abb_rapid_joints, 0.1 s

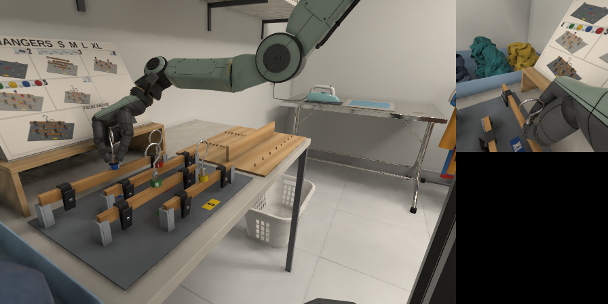R joints -13 29 60 43 -72 -31, 631 306 106, -34 32 -88, 68 73 0, 1, tips 20 41 149, 22 68 150, 8 54 76, -13 52 68. Torso joints 744. Base. Camera 40 607 346, 56 -75 -36, -80 -60 2
MoveAbsJ [-13.2,29.3,59.8,42.6,-72.2,-31.5], vmax, fine, tool0;
g_MoveTo 1.0;
Set_thumb [20.3,41.0,149.0];
Set_index [21.6,68.3,150.2];
Set_middle [8.4,54.1,75.9];
Set_ring [-13.5,51.7,67.6];
Set_torso [744.1];
Set_base [0.0,0.0,0.0];

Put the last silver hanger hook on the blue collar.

MoveAbsJ [-13.1,29.2,61.0,42.6,-73.0,-30.9], vmax, fine, tool0;
g_MoveTo 0.0;
Set_thumb [21.3,46.1,147.6];
Set_index [22.8,61.9,148.0];
Set_middle [8.4,53.6,77.4];
Set_ring [-13.5,51.2,68.6];
